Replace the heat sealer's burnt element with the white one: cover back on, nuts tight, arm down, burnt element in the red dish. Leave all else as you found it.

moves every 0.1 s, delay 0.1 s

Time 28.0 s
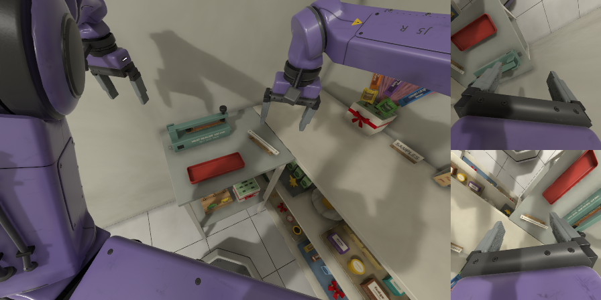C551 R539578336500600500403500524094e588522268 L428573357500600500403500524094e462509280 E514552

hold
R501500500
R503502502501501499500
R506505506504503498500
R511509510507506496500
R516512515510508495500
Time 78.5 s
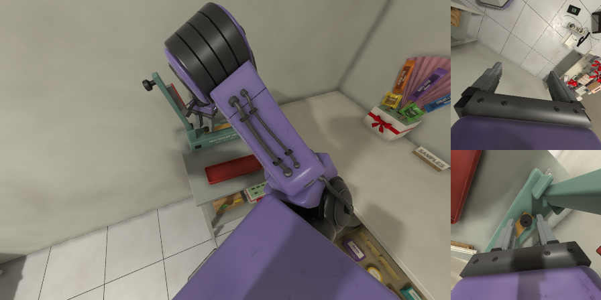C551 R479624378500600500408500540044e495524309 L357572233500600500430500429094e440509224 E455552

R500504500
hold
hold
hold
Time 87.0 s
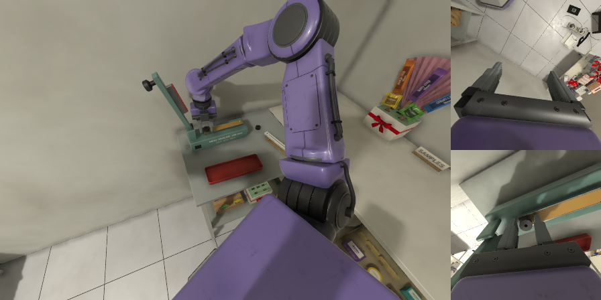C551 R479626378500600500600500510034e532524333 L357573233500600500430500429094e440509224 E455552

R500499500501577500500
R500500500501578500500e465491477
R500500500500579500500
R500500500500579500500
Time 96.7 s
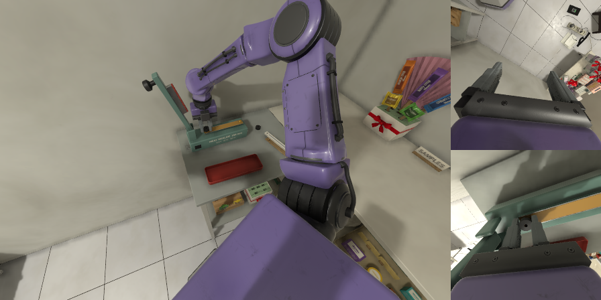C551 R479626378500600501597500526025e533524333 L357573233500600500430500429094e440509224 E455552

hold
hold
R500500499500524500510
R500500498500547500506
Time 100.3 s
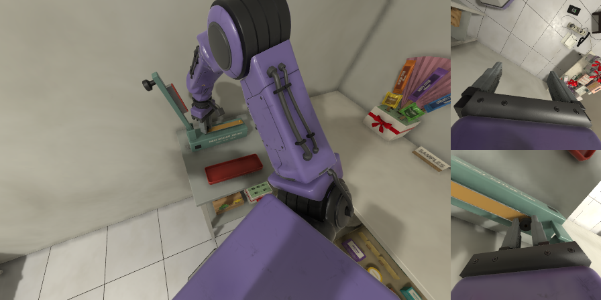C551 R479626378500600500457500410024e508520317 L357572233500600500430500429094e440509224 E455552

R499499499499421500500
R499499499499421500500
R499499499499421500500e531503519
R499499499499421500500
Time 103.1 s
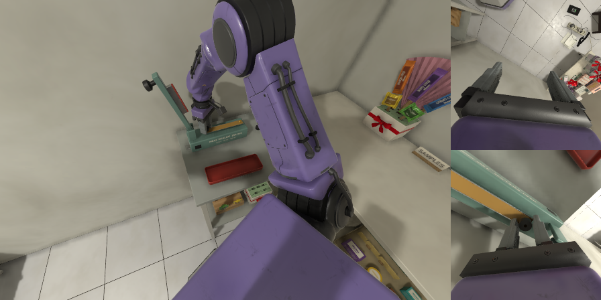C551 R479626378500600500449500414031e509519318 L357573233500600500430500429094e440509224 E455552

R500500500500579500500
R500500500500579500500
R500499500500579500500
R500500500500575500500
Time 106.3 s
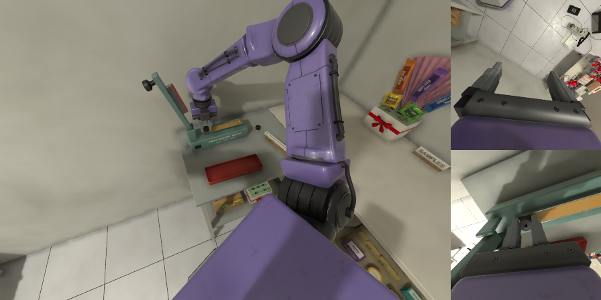C551 R479625378500600501597500526024e535525334 L357572233500600500430500429094e440509224 E455552

hold
hold
R500500498499524500510
R500500498499548500507
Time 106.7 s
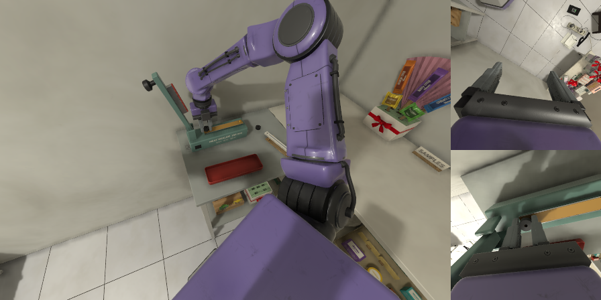C551 R479625378500600501596500528024e535525335 L357572233500600500430500429094e440509224 E455552

R500500499500568500500
R500499500500576500500e466486479
R500499501500578500500
R500500500500579500500
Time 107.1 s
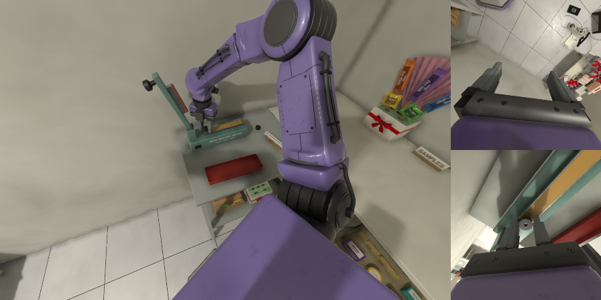C551 R479625378500600500592500461031e529522331 L357573233500600500430500429094e440509224 E455552

R500500500500579500500
R500500500500579500500
R500499500500578500500
R500499500500578500500
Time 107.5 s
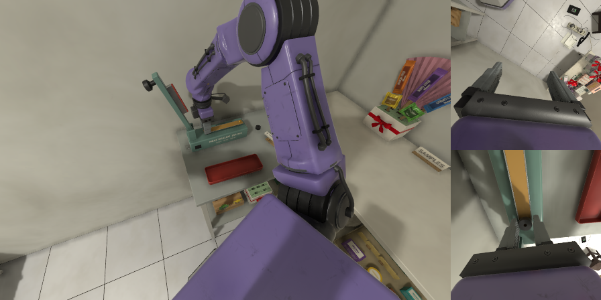C551 R479626378500600500531500405031e518519324 L357573233500600500430500429094e440509224 E455552

R501500501500578500500
R501500500500579500500e468505481
R500500500500579500500
R500499500500579500500
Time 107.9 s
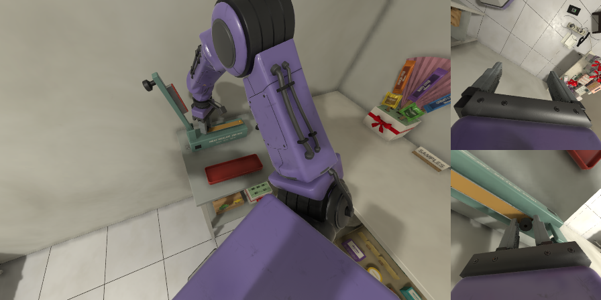C551 R479625378500600500448500414031e509519318 L357573233500600500430500429094e440509224 E455552

R500500500500578500500
R500500500500578500500
R500500500500578500500
R500500500500575500500
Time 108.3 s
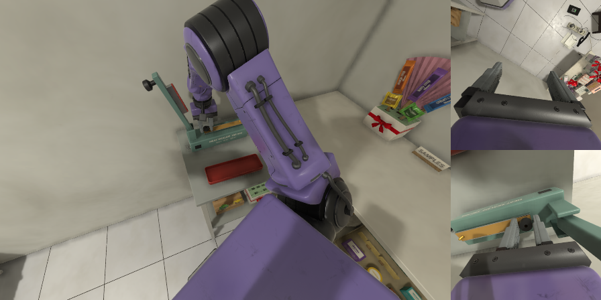C551 R479625378500600500402500482031e500521313 L357572233500600500430500429094e440509224 E455552

R499499500500555500500e483509490
R499500500500532500500
R500500500
hold
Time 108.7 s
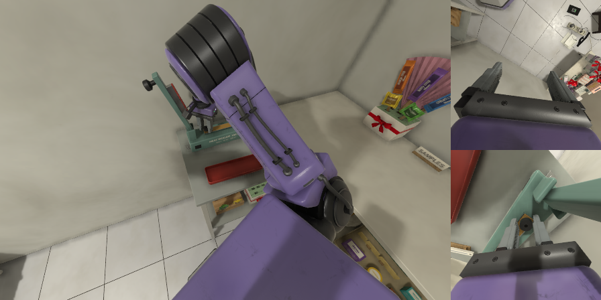C551 R479625378500600500408500538031e495524309 L357572233500600500430500429094e440509224 E455552

hold
hold
R500499500500477500485
R500499500500453500500
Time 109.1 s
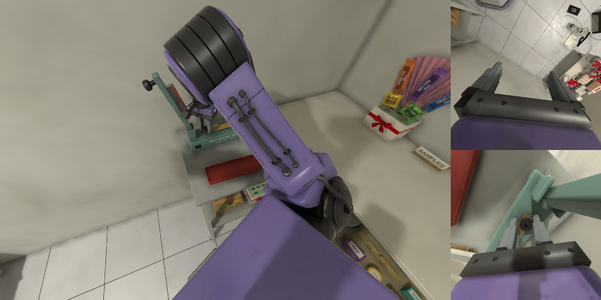C551 R479625378500600500408500540029e494524309 L357572233500600500430500429094e440509224 E455552

R500499500500433500500
R500499500500425500500
R500499500500422500500e523491514
R500498500500421500500
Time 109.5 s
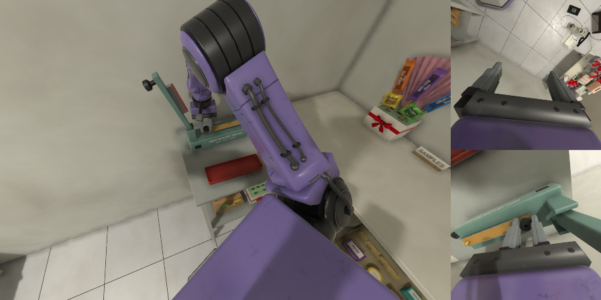C551 R479625378500600500404500473025e499522312 L357572233500600500430500429094e440509224 E455552

R500498500500421500500
R500498500500421500500
R499498500500421500500e527495517
R499498500499421500500
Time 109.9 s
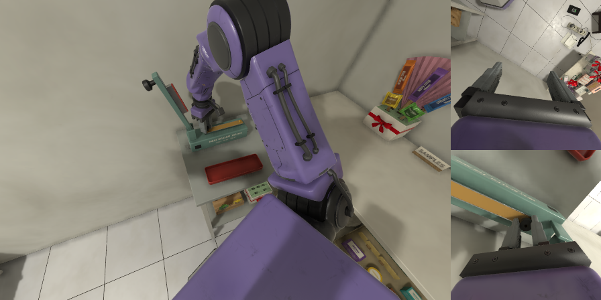C551 R479625378500600500457500410025e507519317 L357572233500600500430500429094e440509224 E455552

R499498500499421500500
R499497499499422500500
R499497499500422501500
R499497499499421501500
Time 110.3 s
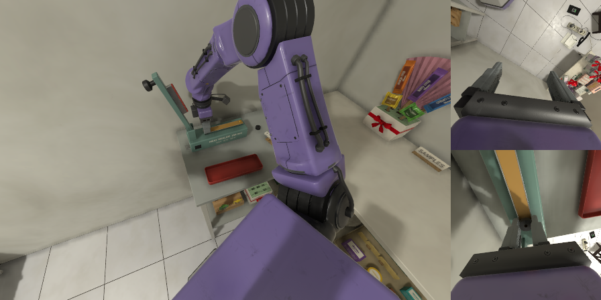C551 R479625378501600500540500408025e516519323 L357573233500600500430500429094e440509224 E455552

R499497499499421501500
R500499499500421500500e531510519
R499499499500422500500
R500499499500425500500
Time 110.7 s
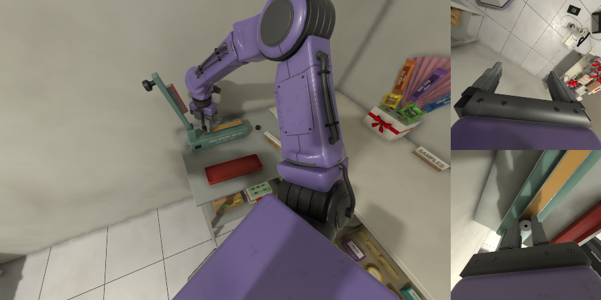C551 R479625378500600500595500470025e527521329 L357572233500600500430500429094e440509224 E455552

R500499499499445500500
R500499499499468501500
hold
hold
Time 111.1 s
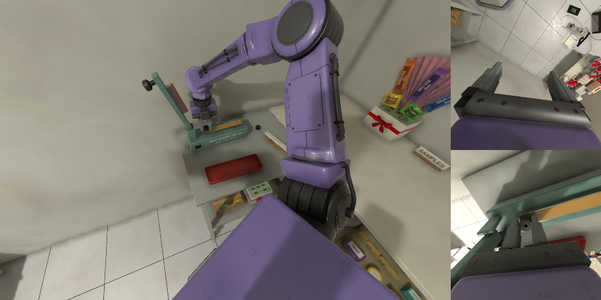C551 R479624378500600500597500526025e534524334 L357572233500600500430500429094e440509224 E455552

hold
hold
R500496499
R500492499
R500486499
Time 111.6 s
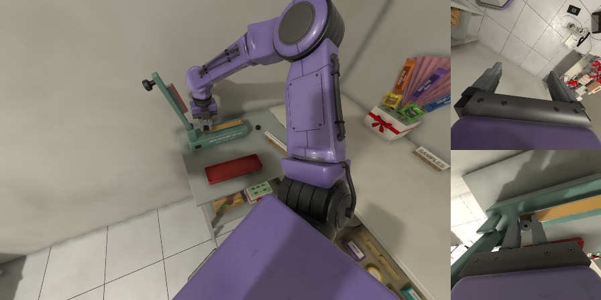C551 R479624378500600500596500528025e535524334 L357572233500600500430500429094e440509224 E455552

R503482499500501500500
R520482499500508500500
R540486498500517499500
R561492497500525500500
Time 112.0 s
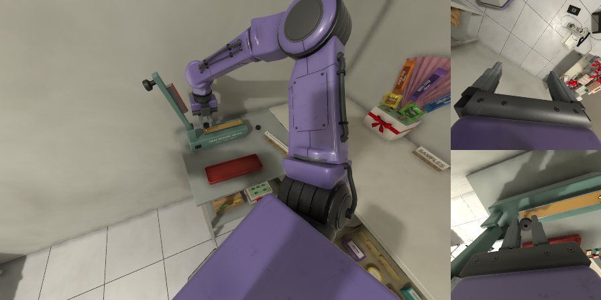C551 R480619378500600500596500526025e538522332 L357572233500600500430500429094e440509224 E455552

R575497495500529500500
R582501494500530500500
R585504493499531499500e527481469
R585505493499531499500e502475465
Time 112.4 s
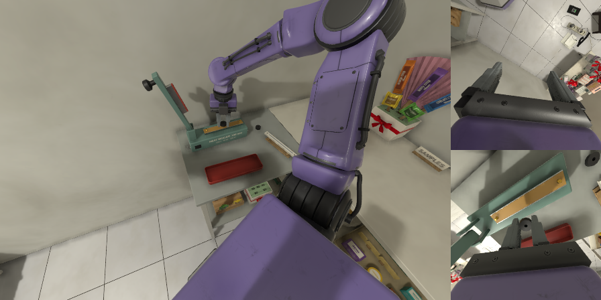C551 R501617377499600501600501499025e550517326 L357572233500600500430500429094e440509224 E455552

R584508494499532499500e482475468
R574522496500535499500e469485484
R561539497501537499500e464499505
R541553499501534499500e467512523
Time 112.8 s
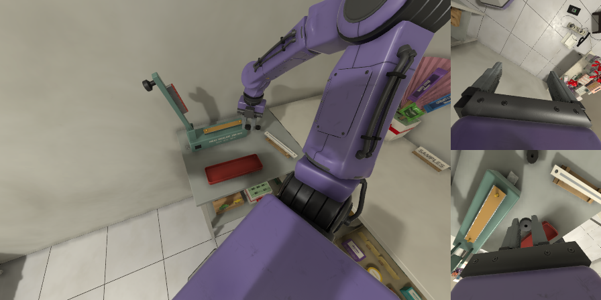C551 R526621375499600499594501465025e550511317 L357573234500600500430500429094e440509224 E455552

R523557501501528499500
R510549501501518499500
R504537500
R501524499
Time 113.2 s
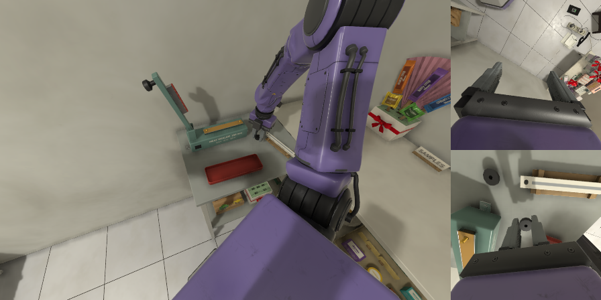C551 R536637375500600500578500437025e541515324 L357572233500600500430500429094e440509224 E455552

R500515499
hold
hold
R500501500
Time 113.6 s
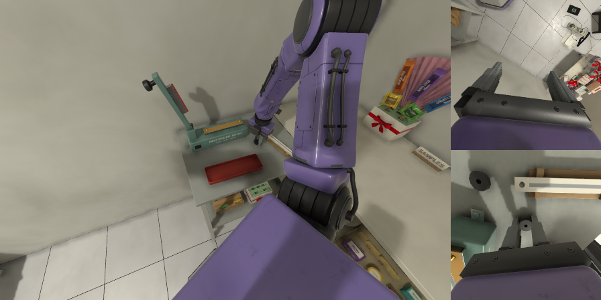C551 R537644375500600500576500434025e540519329 L357572233500600500430500429094e440509224 E455552

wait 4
R500500501
hold
hold
hold
R500500500500500500523
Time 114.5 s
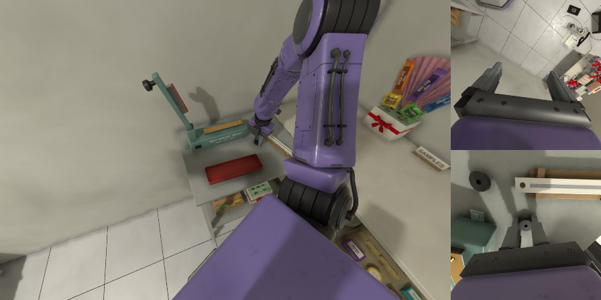C551 R537644375500600500576500435025e540519329 L357573233500600500430500429094e440509224 E455552

R500498500
R500490500
R500479500500501500500
R500460500500505500500
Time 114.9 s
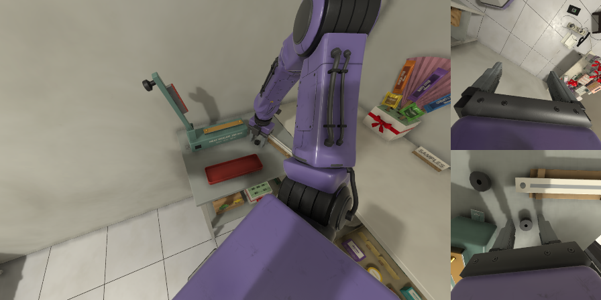C551 R537643375500600500576500435048e540518328 L357573233500600500430500429094e440509224 E455552

R497443500500510500500
R486434503500515500500
R471436507499519500500e475480464
R451454513499519500500
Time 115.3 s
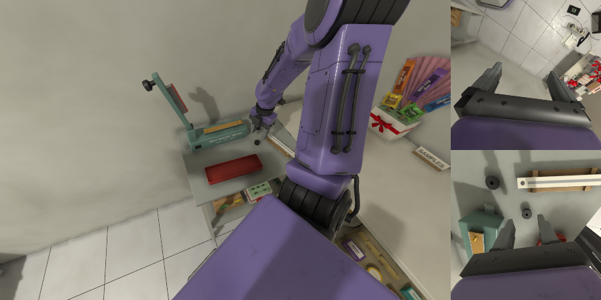C551 R536629375500600501570501428048e540511319 L357572233500600500430500429094e440509224 E455552

R434473518499519500500
R423489520499518500500
R420499521500517500500
R430512517500517500500
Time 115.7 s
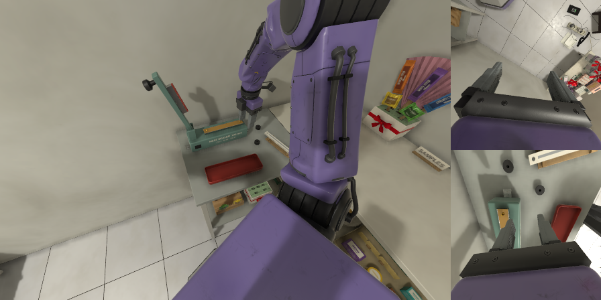C551 R518617380500600500554500416048e528510315 L357572233500600500430500429094e440509224 E455552

R445524513500515501500
R465530508500511501500
R482530505e482518514
R493525502
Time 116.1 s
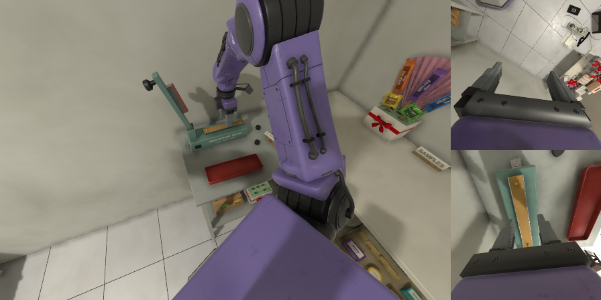C551 R500622385501600500539500408048e516517319 L357572233500600500430500429094e440509224 E455552

R498518501
hold
R500505500
hold
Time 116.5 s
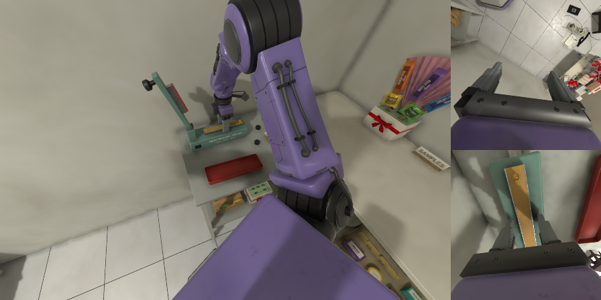C551 R498628385500600500537500407048e513520322 L357572233500600500430500429094e440509224 E455552

hold
hold
hold
R500500500500500500472
hold
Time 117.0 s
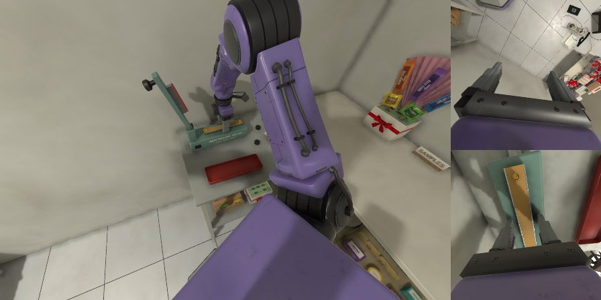C551 R498629385500600500537500407048e513520322 L357572233500600500430500429094e440509224 E455552

hold
hold
R500497500
R500493500
